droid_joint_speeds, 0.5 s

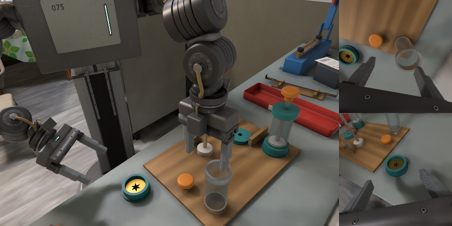R joints 37 32 -39 119 -59 -28 -108, 512 -61 90, 42 73 -54, 87 -50 0, 92. L joints 108 12 -116 64 -72 23 80, 663 177 168, 9 -4 -100, 88 46 6, 78. Torso joints 711. Camera 988 -2 544, -78 25 -58, 34 94 -5

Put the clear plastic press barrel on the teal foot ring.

[0.00, 0.00, 0.00, 0.00, 0.00, 0.00, 0.00, 0.16, -0.04, -0.28, -0.43, -0.57, -0.02, 0.50, -0.13, 0.29, 0.001]
